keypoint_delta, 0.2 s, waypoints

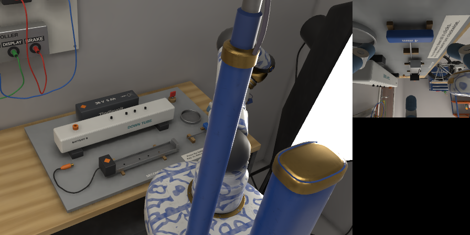R 255 875 1172, -58 73 -36, 14 -35 -93, 106, tips 0 -61 147, 52 30 146, -53 30 146. Base. Camera 1797, 7 61 79, 99 -11 0

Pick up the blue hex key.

R496512497500500507503502497t500501500i500500500m500500500 B500500500
